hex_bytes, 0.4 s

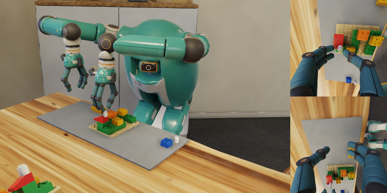R -291 428 1229, 0 100 0, 61 0 79, 45, tips 0 -31 145, 12 30 147, -12 30 146. L -140 436 1039, -6 100 -7, 61 9 79, 22, tips 0 20 145, 12 -19 146, -12 -19 146. Base. Camera 552, 1 36 93, 100 -3 0

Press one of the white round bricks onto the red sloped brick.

800800800800800800A5B8008008008008008008008008008017478308B67FB800D2F800800800800800800800800800800800800
